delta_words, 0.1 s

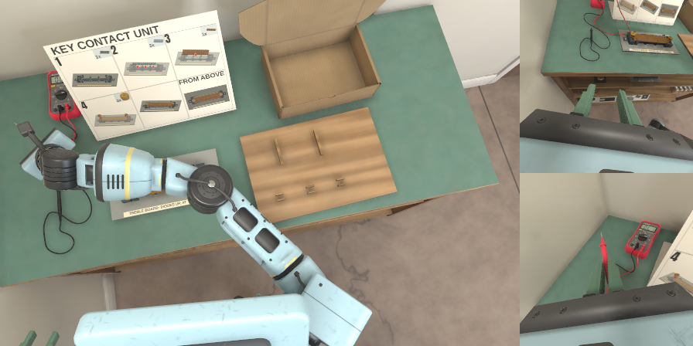R -539 878 298, -64 60 49, 61 1 79, 8. L -475 895 -155, 3 64 77, 100 0 -4, 40. Base. Camera 1049, 1 97 24, 100 -1 0

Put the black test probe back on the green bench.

R left 8 away 17 ccw 6 close 8 L right 0 B500500500
